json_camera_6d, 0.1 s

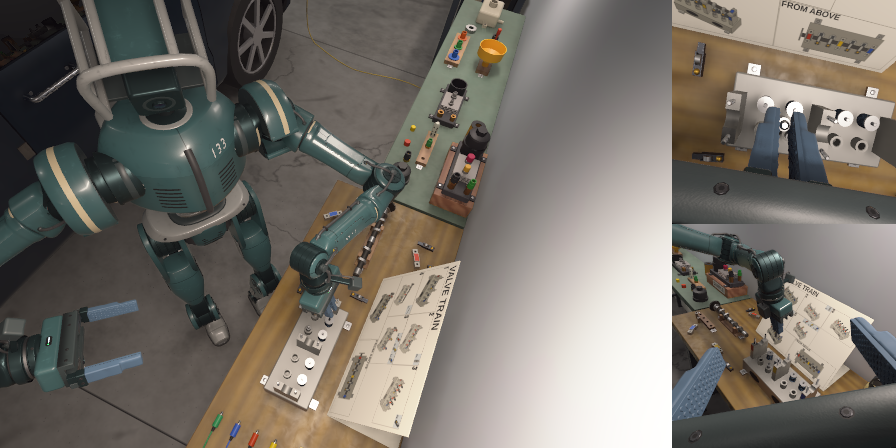R -336 177 626, 89 -17 41, 44 52 -73, 110. L -14 206 918, 20 64 74, -42 74 -53, 10. Base. Camera 1903, 9 -53 -84
{"right": {"position": [-0.336, 0.177, 0.626], "rotation": [0.090, -0.836, -0.542, 0.440, 0.521, -0.731], "gripper": 0.110}, "left": {"position": [-0.014, 0.206, 0.918], "rotation": [0.884, 0.212, -0.417, -0.425, 0.736, -0.527], "gripper": 0.010}, "base": [0.000, 0.000, 0.000]}

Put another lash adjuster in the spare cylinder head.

{"right": {"position": [-0.336, 0.177, 0.626], "rotation": [0.089, -0.836, -0.542, 0.440, 0.521, -0.731], "gripper": 0.110}, "left": {"position": [-0.054, 0.255, 0.886], "rotation": [0.787, 0.315, -0.530, -0.589, 0.640, -0.494], "gripper": 0.000}, "base": [0.000, 0.000, 0.000]}
